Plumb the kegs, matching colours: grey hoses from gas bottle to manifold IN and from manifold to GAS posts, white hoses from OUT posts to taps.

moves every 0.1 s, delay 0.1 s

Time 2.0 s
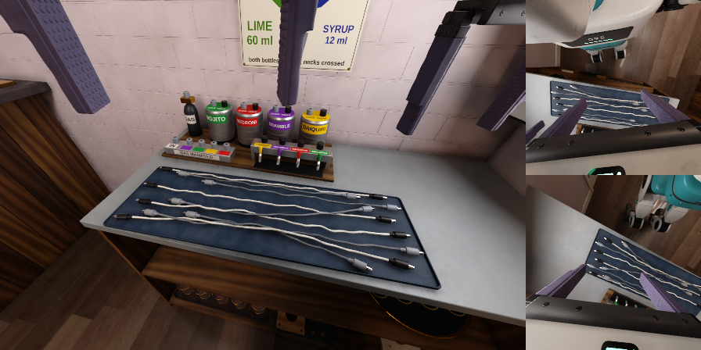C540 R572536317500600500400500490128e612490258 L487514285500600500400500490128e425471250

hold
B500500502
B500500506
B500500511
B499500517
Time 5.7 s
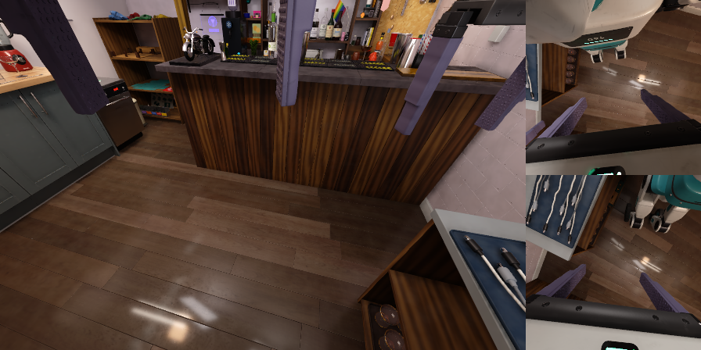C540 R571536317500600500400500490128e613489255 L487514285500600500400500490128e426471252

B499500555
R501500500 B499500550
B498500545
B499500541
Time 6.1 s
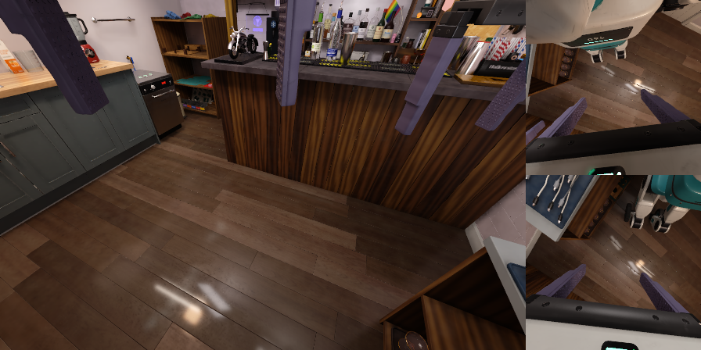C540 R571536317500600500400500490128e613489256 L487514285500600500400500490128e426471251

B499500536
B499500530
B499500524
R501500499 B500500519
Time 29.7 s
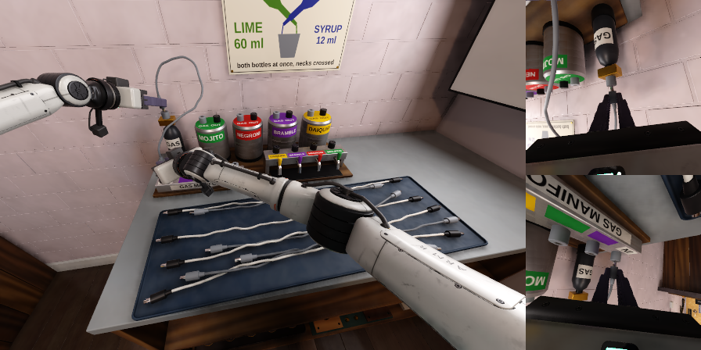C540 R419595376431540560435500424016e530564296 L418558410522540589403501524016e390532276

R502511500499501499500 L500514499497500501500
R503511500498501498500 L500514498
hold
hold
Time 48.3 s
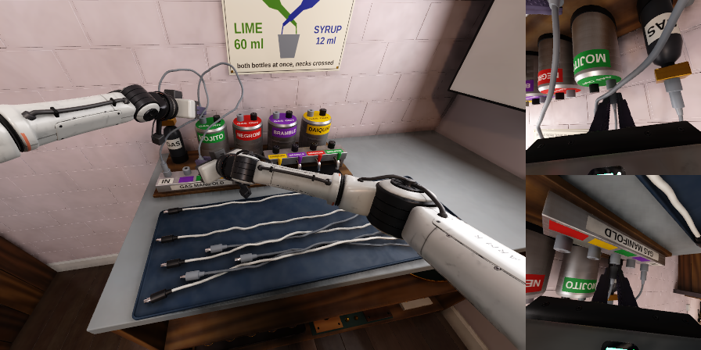C540 R449596380438540567427500432016e558565303 L447567415520541589403500522016e406530286

L500532497493500502500e504505502
L500537497492499502500e505507503
L499541496491499502500
R502514500496501497500 L500540496
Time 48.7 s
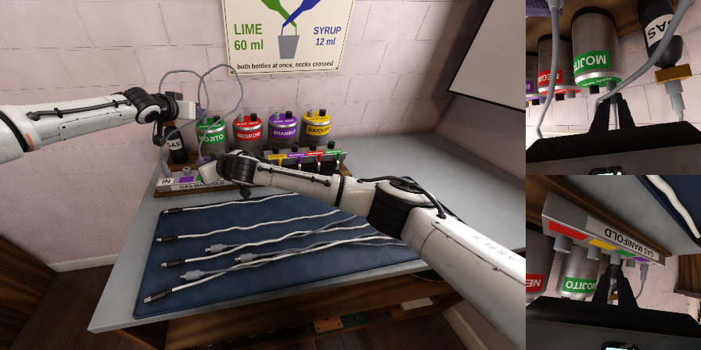C540 R449596381438539568427500432016e558565303 L447569416520541589402500522016e406530287

R503519499 L499535496
R504523499495501497500 L500526497494500501500
R504527499494500496500 L500515498496500501500
R505531499 L500507499498500500500
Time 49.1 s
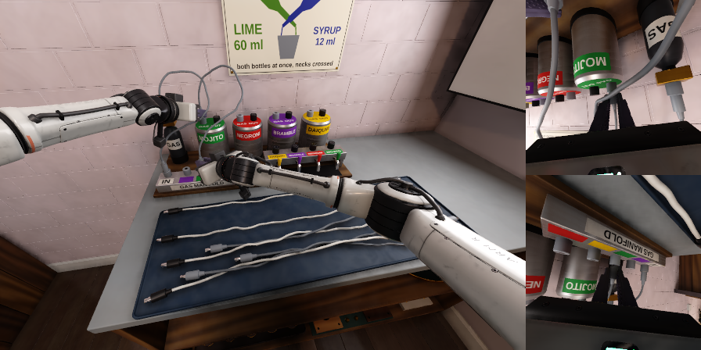C540 R449598381438540567427500432016e558566303 L447568415520541589403500522016e406530287

R505530499494501495500 L500501499499500500500
R505531499 L500500499
R505530499
R504522499496501496500 L500500499500500500500
R503512500498501498500 L500499499
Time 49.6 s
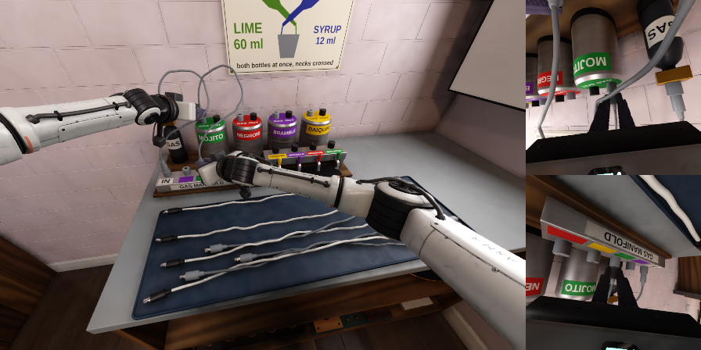C540 R449598380438540567427500432016e558566302 L447568415520541589402500522016e406530287

R501504500499501499500e500497501 L500498499
R500498500500500500500 L500497500
R500497500 L500496499
hold
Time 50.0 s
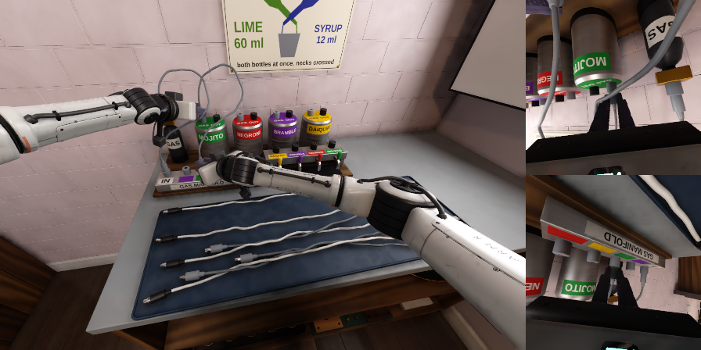C540 R449598380438540567427500432016e559565302 L447568415520541589402500522016e406530286

R500497500501500501500 L500496499
hold
hold
R500497500501500500511 L500496499501500499511
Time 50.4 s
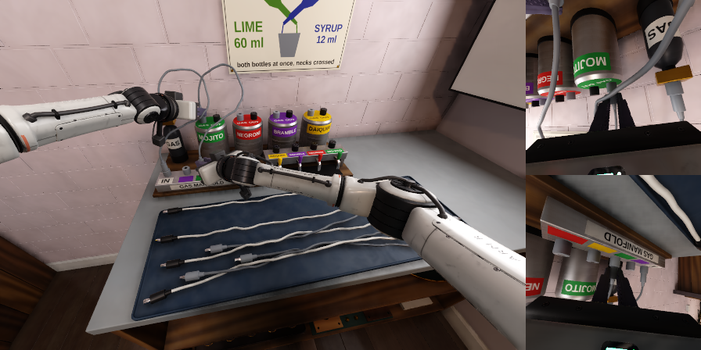C540 R449598380438540567427500432016e559565302 L447568414520541589402500522016e406529285

hold
L500496499501500500500
hold
hold
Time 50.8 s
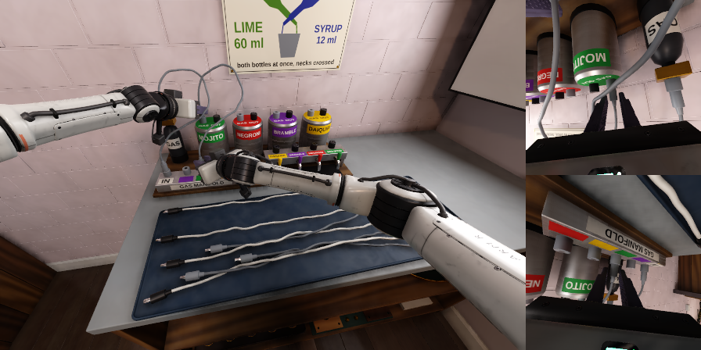C540 R449596380438540567427501432027e559565302 L447566415520540589403500522027e405529286

hold
hold
hold
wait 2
L500501500
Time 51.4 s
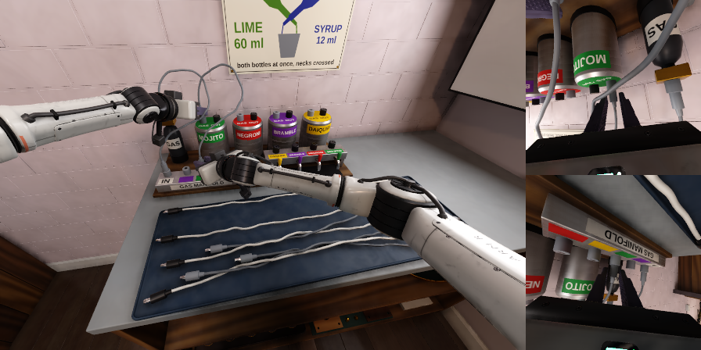C540 R449597380438540567427501432027e559565302 L447567414520540589402500522027e405529285

L500502500
hold
hold
hold
R502499498 L499497494
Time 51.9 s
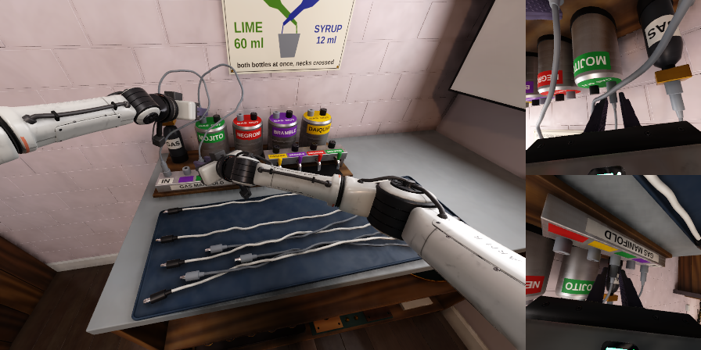C540 R449597380438540567427501432027e559565302 L447568414520540589402500522027e405530286

R504497496 L497494487
R507495492 L494488476
R510493489 L493485466e469489477
R513492486 L491481458e465486470
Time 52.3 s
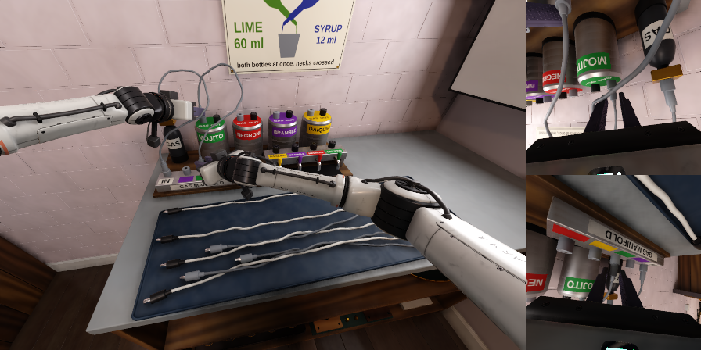C540 R451596377438540567427501432027e563565302 L445564407520540589402500522027e395527279

R514491484 L490479452
R516491484 L489478449
R518491484500500499500 L491479449499501501500
R524493482499498496500 L494482449497503503500e477485464
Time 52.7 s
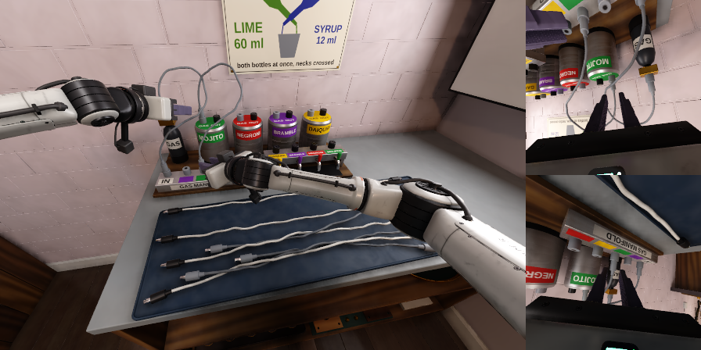C540 R457592371438540567427501432027e570566301 L441556389520540589402500522027e384524268

R532494480498495493500 L499486449494505505500e482483466
R542497478498492488500 L504493450490507509500
R549500478498490483500e544457495 L508501453487509512500
R555502482497488479500e540451492 L511507458485511514500
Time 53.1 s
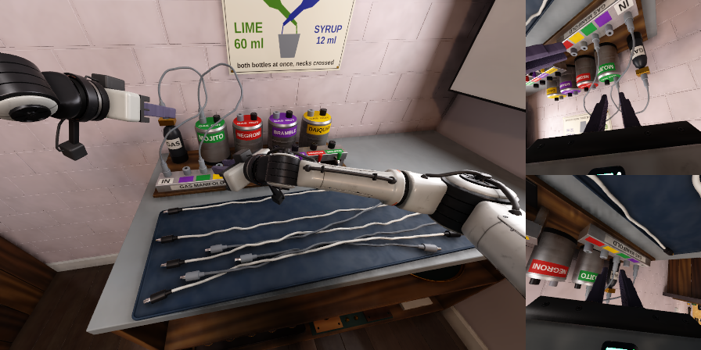C540 R471589362438547563432507427027e585558300 L440550367522548585404494528027e375518254

R558503488496486477500 L512513463484512516500
R558505493495485476500 L512518468483513518500
R557505497495485475500 L512521473482514518500
R556505500496485475500 L510521476482514517500
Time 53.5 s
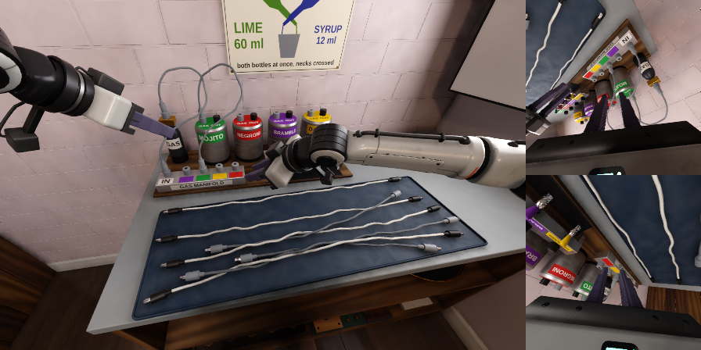C540 R495591356447569549452523415027e601539295 L445554350521571568414480547027e377512252

R557504500496485475500 L509522477483514517500
R558504500496485475500 L509522477483513518500
R559503501496485475500e501484497 L508521477483513518500e528485523
R559503501495485474500e499484499 L508520477483513518500e530486523
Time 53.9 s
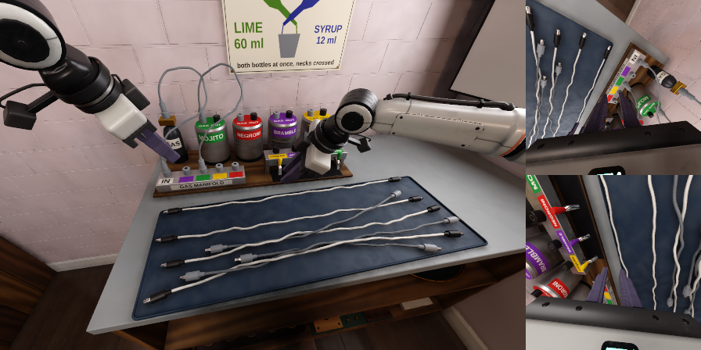C540 R523593356470590532487530405027e606530291 L449565338509591540435475572027e388505263

R559502502496485474500e498487499 L507519477483513517500e531490524
R559502502496485475500e499491499 L507520477483513517500
R559502502496486475500e498490499 L507520477484513517500
R558503502497487477500 L507521477485512516500
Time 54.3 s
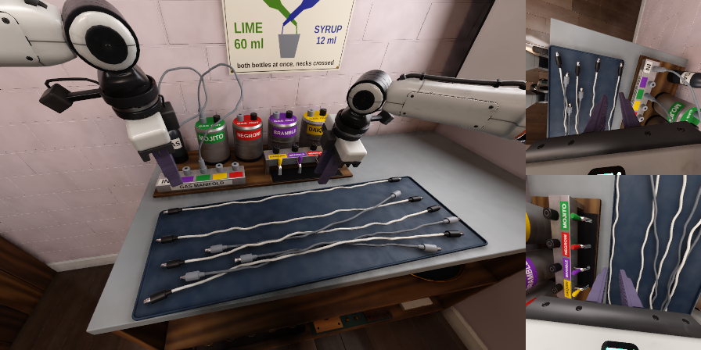C540 R549594356499597522519522404027e606525290 L452574328489598516458481589027e402501273

R556505501498488480500 L506524477487510514500
R556509499498491483500 L506529476489508512500
R554512497498493486500 L507533476491507509500
R552514497498494489500e517504486 L507536475493506507500e518510513
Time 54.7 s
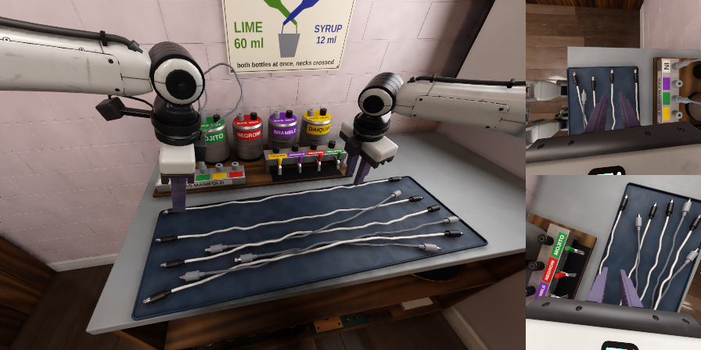C540 R571596356521596521538512408027e609525288 L455583319471596502473490596027e411503279

R550514496499494491500e517504485 L506536475494505507500e518510512
R545513497499495492500e515505486 L506533478495504506500e516512512
R537513497499496493500 L505529482495503504500e513514511
R525511498500497495500 L503522488497502503500e510511508
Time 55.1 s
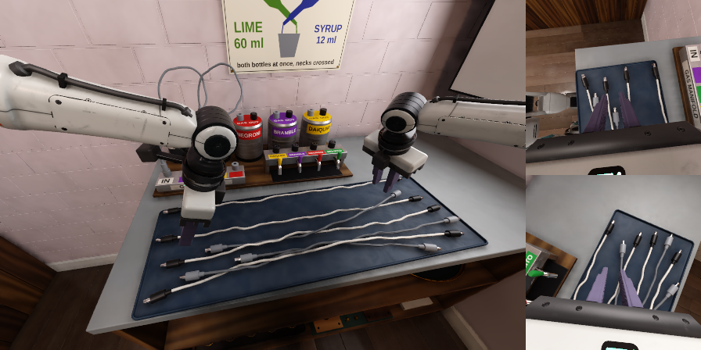C540 R593602354532592521547503412027e616528281 L457598309461592496482497598027e419508285

R515509499500499497500 L502516493498501501500e507508505
R507507500 L501510496499501500500
R502505500500500499500 L500506499
R500503500 L500504500
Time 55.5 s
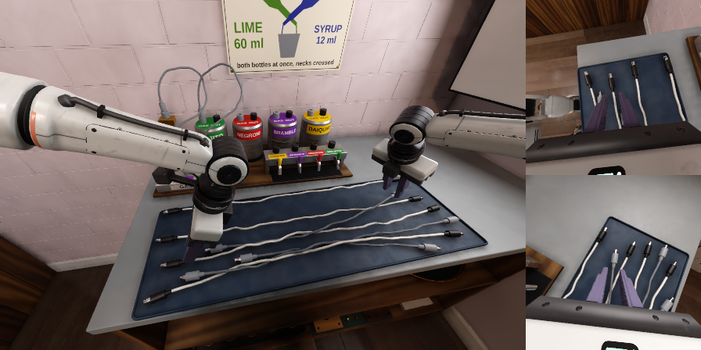C540 R601607353537591521549500413027e618530279 L458606305458591493484500599027e422512287

R500502500
hold
L500500500
hold
